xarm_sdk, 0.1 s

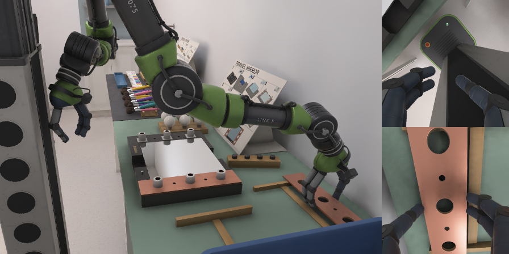R 641 -280 25, 0 0 -100, -100 -4 0, 65, tips 0 -42 146, 12 40 147, -12 40 147. L 7 1 151, 4 0 -100, -75 -66 -3, 33, tips 0 25 145, 12 -24 147, -12 -24 146. Base. Camera 90 -871 505, 27 89 -37, 96 -28 3
right.set_servo_cartesian([641.0, -280.4, 24.8, 179.9, -0.1, -87.5])
right.set_gripper_position(441)
right.move_thumb(0.0, -42.5, 145.6)
right.move_index(11.5, 40.2, 146.8)
right.move_middle(-11.5, 40.0, 146.8)
left.set_servo_cartesian([7.4, 1.3, 151.1, -178.3, -1.3, -49.0])
left.set_gripper_position(219)
left.move_thumb(0.0, 25.3, 145.1)
left.move_index(11.5, -24.4, 146.8)
left.move_middle(-11.5, -24.2, 146.3)
base.move(0.0, 0.0, 0.0)

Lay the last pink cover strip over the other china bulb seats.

right.set_servo_cartesian([640.5, -279.4, 28.3, 179.9, -0.1, -87.4])
right.set_gripper_position(334)
right.move_thumb(0.0, -19.5, 141.1)
right.move_index(11.5, 21.8, 143.9)
right.move_middle(-11.5, 21.6, 143.8)
left.set_servo_cartesian([7.6, 1.3, 151.1, -178.2, -1.3, -49.0])
left.set_gripper_position(217)
left.move_thumb(0.0, 25.4, 145.0)
left.move_index(11.5, -25.0, 146.7)
left.move_middle(-11.5, -24.3, 146.3)
